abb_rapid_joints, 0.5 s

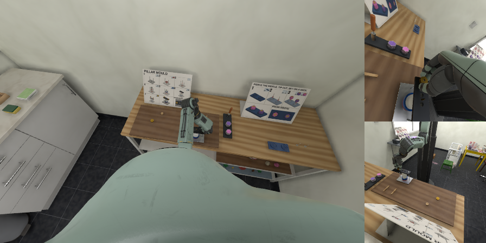R joints 16 17 83 -37 -112 103, 500 -246 149, 1 0 -100, -64 -77 0, 19, tips 19 37 149, 31 74 150, 8 75 149, -13 52 67. Torso joints 834. Camera 98 -14 979, 51 -10 -86, -19 -98 0
MoveAbsJ [15.9,17.5,83.3,-36.8,-112.4,103.0], vmax, fine, tool0;
g_MoveTo 18.6;
Set_thumb [18.9,36.8,148.5];
Set_index [30.8,74.0,149.9];
Set_middle [7.9,75.0,149.3];
Set_ring [-13.4,51.8,67.0];
Set_torso [833.8];

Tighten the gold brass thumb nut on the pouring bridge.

MoveAbsJ [15.9,17.4,83.3,-36.7,-112.8,102.7], vmax, fine, tool0;
g_MoveTo 22.7;
Set_thumb [18.5,34.7,148.7];
Set_index [30.9,75.0,149.9];
Set_middle [8.0,77.1,149.4];
Set_ring [-13.4,51.9,67.0];
